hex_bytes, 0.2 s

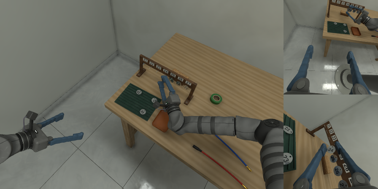R 113 710 561, -22 -1 98, 30 -95 6, 31. L -298 674 291, 54 62 57, 75 -5 -66, 124. Camera 829, 0 83 56, 100 0 0

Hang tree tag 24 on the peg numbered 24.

80A7F5841800800800C42800800800800800800000
